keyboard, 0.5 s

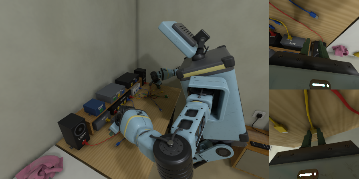R 278 688 1293, 38 86 33, -66 0 75, 19. L -134 567 515, -44 87 23, -46 0 -89, 28. Base. Camera 706, -1 48 88, 100 1 0

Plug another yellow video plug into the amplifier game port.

R> a40 r39 s52 q11 x19
